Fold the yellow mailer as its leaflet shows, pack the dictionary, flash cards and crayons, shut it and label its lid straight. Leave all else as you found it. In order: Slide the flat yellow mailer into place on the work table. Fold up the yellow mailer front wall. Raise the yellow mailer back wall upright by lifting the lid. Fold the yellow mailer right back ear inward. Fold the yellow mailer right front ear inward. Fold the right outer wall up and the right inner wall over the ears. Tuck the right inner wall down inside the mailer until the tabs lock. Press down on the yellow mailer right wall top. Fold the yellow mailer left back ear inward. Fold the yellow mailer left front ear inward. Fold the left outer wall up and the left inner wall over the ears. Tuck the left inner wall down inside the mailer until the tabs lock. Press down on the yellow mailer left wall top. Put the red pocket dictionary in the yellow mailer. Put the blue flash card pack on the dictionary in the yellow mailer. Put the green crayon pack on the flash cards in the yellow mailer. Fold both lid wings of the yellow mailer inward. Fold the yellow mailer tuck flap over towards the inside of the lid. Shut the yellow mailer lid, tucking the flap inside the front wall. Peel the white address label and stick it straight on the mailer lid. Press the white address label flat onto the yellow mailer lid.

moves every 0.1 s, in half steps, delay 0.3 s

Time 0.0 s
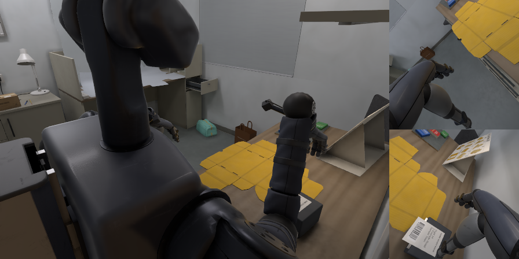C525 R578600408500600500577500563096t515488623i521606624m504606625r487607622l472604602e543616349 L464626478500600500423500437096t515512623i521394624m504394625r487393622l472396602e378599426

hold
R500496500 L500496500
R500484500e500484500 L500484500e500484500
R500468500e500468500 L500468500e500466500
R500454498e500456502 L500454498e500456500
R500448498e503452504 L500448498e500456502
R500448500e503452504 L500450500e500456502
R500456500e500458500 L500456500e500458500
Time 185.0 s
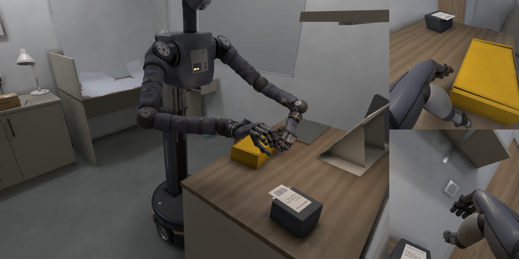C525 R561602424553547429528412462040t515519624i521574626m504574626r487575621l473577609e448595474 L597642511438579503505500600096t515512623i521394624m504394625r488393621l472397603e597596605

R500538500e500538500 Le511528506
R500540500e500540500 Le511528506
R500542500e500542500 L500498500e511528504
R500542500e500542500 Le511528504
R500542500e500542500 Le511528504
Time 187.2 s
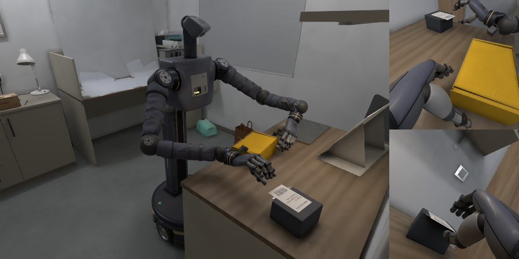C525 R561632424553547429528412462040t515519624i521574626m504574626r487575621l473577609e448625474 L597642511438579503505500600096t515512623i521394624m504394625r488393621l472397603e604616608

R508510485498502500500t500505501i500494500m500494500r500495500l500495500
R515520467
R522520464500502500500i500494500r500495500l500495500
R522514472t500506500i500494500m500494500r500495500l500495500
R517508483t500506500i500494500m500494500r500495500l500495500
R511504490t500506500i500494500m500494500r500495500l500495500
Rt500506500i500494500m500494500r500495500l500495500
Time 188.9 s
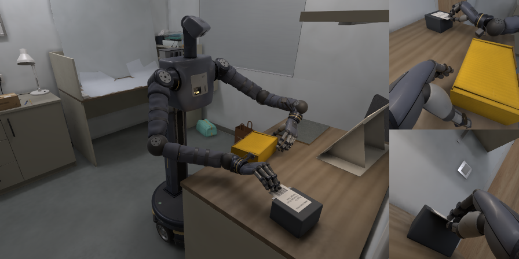C525 R566636416552547428527412462000t515540625i521552626m504553626r487551622l472553609e456626475 L597642511438579503505500600096t515512623i521394624m504394625r488393621l472397603e604616608

Ri497475487m501487493r502491495
Rt505538477
hold
hold
hold
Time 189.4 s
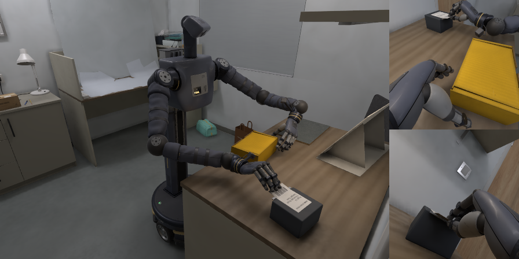C525 R566635416552546428527411463000t515542624i521552626m504552625r486551622l473549609e456626475 L597642512438579503505500600096t515512623i521394624m504394625r488393621l472397603e604616608

R493496507
R489484516
R479464530
R472448539e463486488
R472440539t505534480r501497499e465480486
R472438541i498473486m500486492e465480488
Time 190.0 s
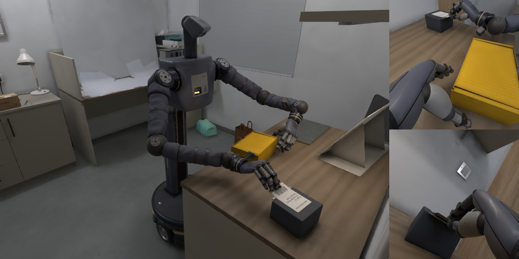C525 R565633418552547428528412463000t515542624i521552626m505552625r487548621l473549609e453625474 L597642511438579503505500600096t515512623i521394624m504394625r488393621l472397603e604616608

R470432552
R469430568500498500500
R480444587500494500500
R496468598500492500500e499506504
R512488606500490500500i497474486m496485491e514518510
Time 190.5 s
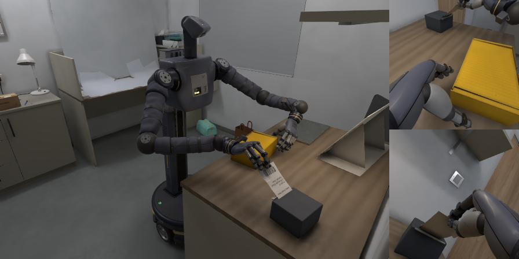C525 R557616430552547428528412462000t516544623i521552626m509553626r488543619l473549609e443620471 L597642511438579503505500600096t515512623i521394624m504394625r488393621l472397603e604616608

R518498608500488500500e523526516
R519502610500488500500e530532521
R519502610500488500500e535534525
R520502608500488500500t506533480m501486492e539534528
R520502608500488500500e542534532
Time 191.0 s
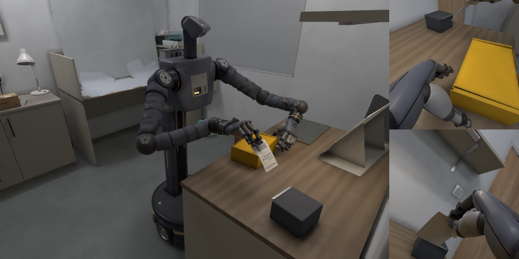C525 R558611458558547433531412464000t515544623i521552626m505553626r488543619l473549609e447625475 L597642511438579503505500600096t515512623i521394624m504394625r488393621l472397603e604616608

R520502608500488500500e546536535
R518502605500488500500e547534537
R515502587500490500500e540528532
R511500565500492500500e531518525
R506500536
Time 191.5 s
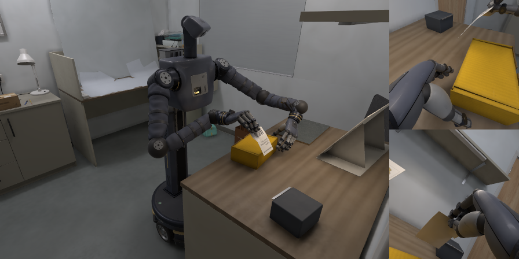C525 R563611488565547440535412468000t515544623i521552626m501552625r488543619l473549609e459635484 L597642511438579503505500600096t515512623i521394624m504394625r488393621l472397603e604616608

hold
hold
hold
Rt504533481i497473486
hold
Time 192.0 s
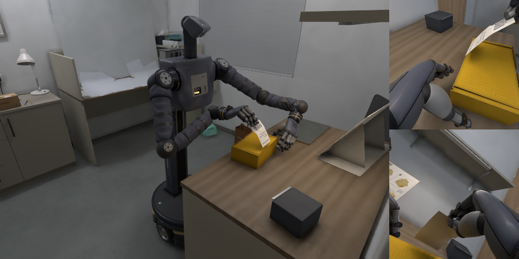C525 R565611499567547443536412470000t516544623i521553626m501552625r488543619l473549609e463638487 L597642511438579503505500600096t515512623i521394624m504394625r488393621l472397603e604616608

hold
R495512505500498500500 L509476503t500491501i500504501m500504500r500505500l500504502
R489526510 L517452507500502498500m500505500
R488530512t504532481i497472485m504486491 L515442518498504486500t500493501i500506501m500505500r500505500l500504502
R488528510500500498500 L507448527498508476500i500505500m500505500r500505500
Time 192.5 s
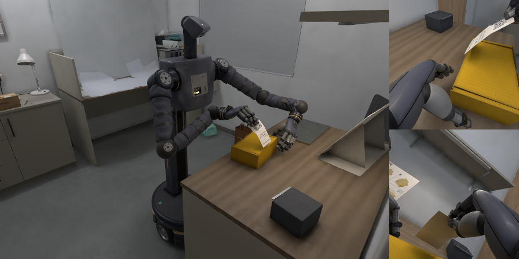C525 R565612500567547443536412470000t515544623i521553626m501552625r488543619l473549609e462638487 L597641512438579503505500600096t515510623i521395625m504394625r488394622l472398604e605616608

R488526512497500496500 L502450536497512470500t500499500i500502500m500501500r500505500
R484528515495500495500t503532482 L496454539496516466500t500494501i500501500m500501500
R484528513492500491500 L489464528496518466500t499500500i500501500m500503500
R484530513490500489500 L480474515497520468500t500501500
R486530511490500488500e482502503 L471488499495524470500
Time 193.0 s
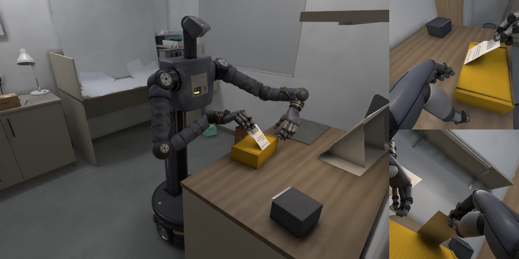C525 R562619502569545443535411471000t516544623i521553626m504552625r488543619l473549609e456640490 L600628518454589505512501599087t515503624i521402625m504400625r488402621l473404606e609608614

R488532510490500488500 L465500484495528472500
R491530508492500491500 L460506478496530474500
R493528505 L460506480496528474500
R494516503 L467504483496522478500
R498504502t502531483m501485491 L476502488497516484500
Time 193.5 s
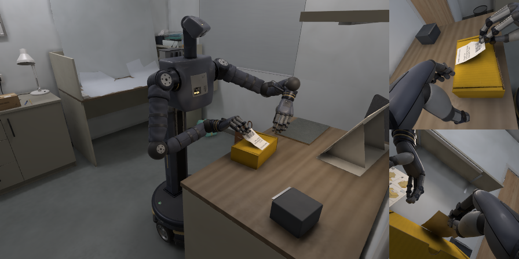C525 R558626505572533439525405479000t516544623i521553626m504552625r488543619l473549609e451641492 L594625519482598508533498594085t515503624i521403625m504403625r488403621l473404606e610605610

L487502494499510492500
hold
hold
hold
L486506488
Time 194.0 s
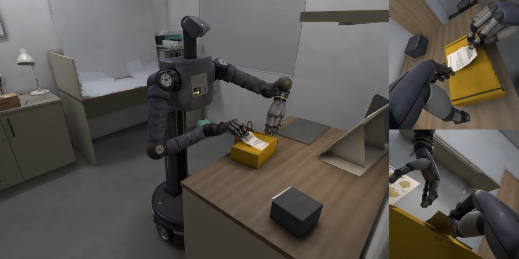C525 R557629506573532439525405480000t516544623i521552626m504552625r488543619l473549609e450642492 L588626516498600507547494588085t515503624i521403625m504403625r488403621l473404606e610605605

L471512474
L464514468
L464514468
L469516473
L474516480
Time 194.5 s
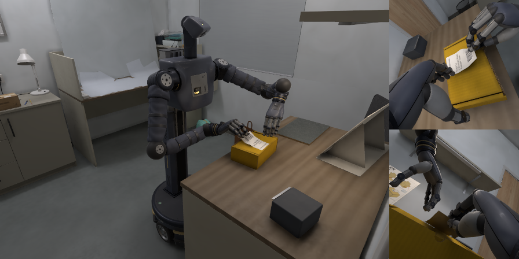C525 R557629506573532439525405480000t516544623i521552626m504552625r488543619l473549609e450642492 L584627512498600507547494588085t515503624i521403625m504403625r488403621l473404606e608606601

L486520488
L495524495
L500524500
L500520500
L500518502
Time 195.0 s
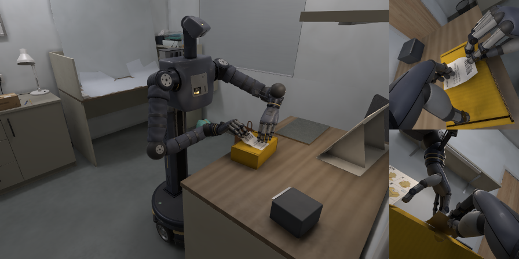C525 R557629506573532439525405480000t516544623i521552626m504552625r488543619l473549609e450642492 L578632507498600508547494588085t515503624i521403625m504403625r488403621l473404606e606609597

hold
Lm500498502
Li501500500
R500500498
R497500496500494500500t501531483m501484490 Lm499497502
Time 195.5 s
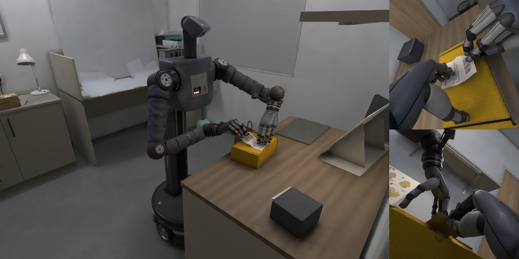C525 R557629506573532439525405480000t516544623i521552626m504552625r488543619l473549609e450642492 L578634506498600505547497588084t515503624i521403625m504404624r488403621l473404606e606610598

R495500493500490500500
Lm499497502
Lm499497502
R500500498
Lm499496501
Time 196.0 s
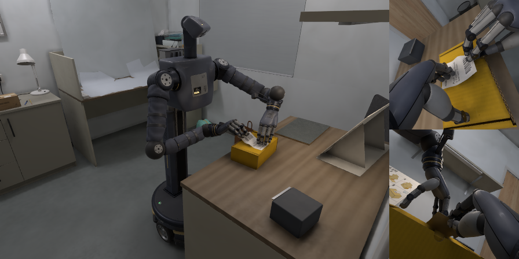C525 R557629506575532442526405481000t516543623i521552626m504552625r488543619l473549609e448640490 L578634506498600504547497588084t515503624i521403625m504404625r488403621l473404606e606610598

Rt500524488i498478489m500488493
Rt500508497i499492497m500496498 Lm499496501
Rt500499500i500501500m501501500r500501500l500501500
Rt501498500i501502500m503502500r500502500l500503500 Lm499496501
Rt500497500i500503500m501503500r500504500l500504500
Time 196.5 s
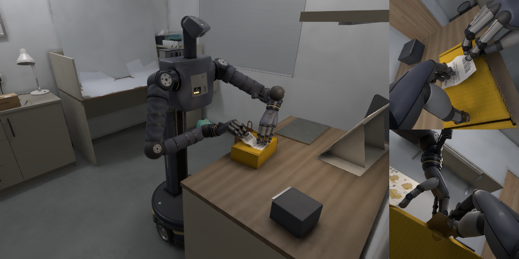C525 R557629506575532442526405481000t515543623i521552626m502552625r488543619l473549609e448640490 L578634506498600504547498588084t515503624i521403625m504404625r488403621l473403606e606610598

Rt500496500i500504500m501504500r500505500l500505500 Li499500500m500495501
Rt499487500i500512499m500511500r499517502l499515500
Rt499485500r499514502l500513500
Rt499484500r500511501
Rt499489500i500503500r500508501l500505500
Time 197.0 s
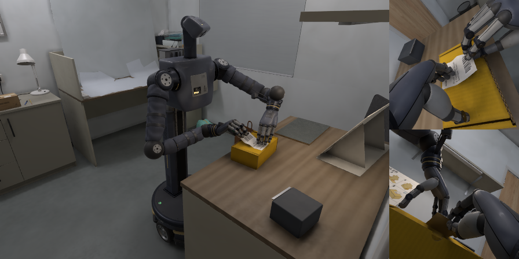C525 R556629506575532442525405481006t516537624i521558626m505558625r488550619l473556609e448640490 L578634507498600504547497588084t515503624i521403625m504404625r488403621l473403606e606610598

Rt499493500
Rt498497500
R501502496502500502500t498500501r500502500
R501500496512500512500t498501501r500501500 Lm499495502
R503496495520500525500t498502501
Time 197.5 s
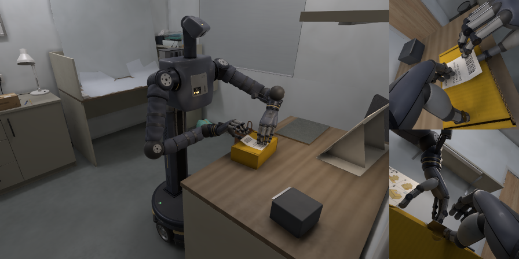C525 R556629506575532442525405481029t516521624i521566625m504565625r488565621l472567609e448640490 L578634507498600504547497588085t515503624i520403625m504403625r488403621l473403606e606610598

R503494495525500528500t498503500e512498496
R501494496525500530500t498504500
R502494498527500530500t498504500
R500494500527500530500t498504499
R500494500525500530500e537496494 Lm499494500
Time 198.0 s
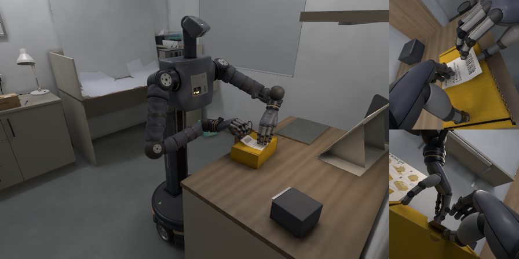C525 R557629505568552448541414468027t515523625i521566625m504565625r488566621l472568609e450640490 L578633507498600504547498588084t515503624i520403625m504404626r488403621l473403606e606610598

R500494500525500530500t499502499
R503498495528500532500t501501500
R503500495525500528500
R500498500515500518500
R496500503
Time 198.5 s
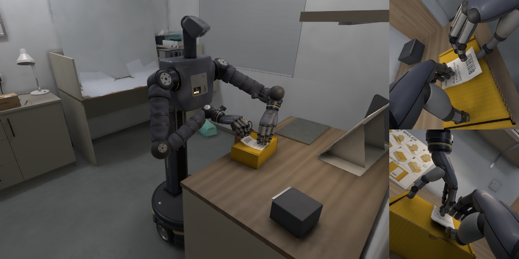C525 R556629506547581466563442448023t514528624i521566625m504565625r488566621l472568609e460639489 L578633507498600504547497588085t515503624i520403625m504403625r488403621l473403606e606610598

R494500503
R492502503e497498496
R493502505
R493502505
R493502505
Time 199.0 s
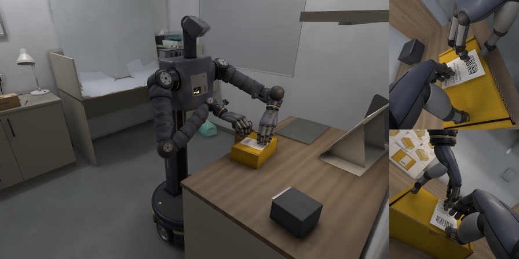C525 R555629507541587472567451445022t515528624i521566625m504565625r488566621l472568609e463639489 L578634507498600504547497588085t515503624i520403625m504403625r488403621l473403606e606610598

hold
hold
hold
hold
hold
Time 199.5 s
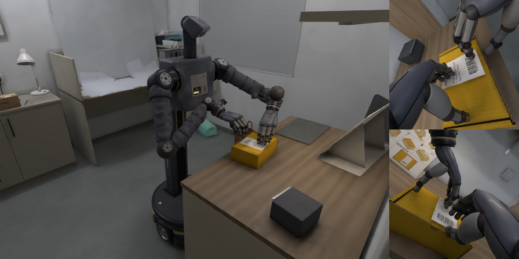C525 R553629508541587472567450445022t515528624i521566625m504565625r488566621l472568609e463639490 L578634507498600504547497588085t515503624i520403625m504403625r488403621l473403606e606610598

R503502493
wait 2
R502502498
Lm500494501
Rt500497500i500502500m500503500r500503500l500503500
R504512497506502509500t500492500i500507500m500508500r500508500l500508500
R505524495512504520500i500507500
R505530495512504522500
